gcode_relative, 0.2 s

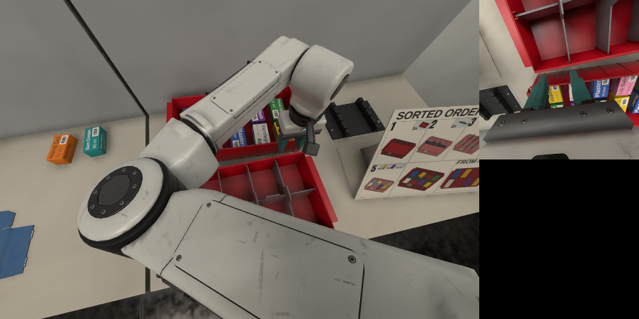R 678 -63 961, -1 0 -100, 24 97 0, 41. Base. Head -24 65. Camera 498 170 1413, 39 -17 -90, -41 -91 0

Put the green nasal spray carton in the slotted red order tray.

G91 G1 X42.1 Y-20.7 Z0.0 A-0.1 B-0.1 C-0.6 S61.4
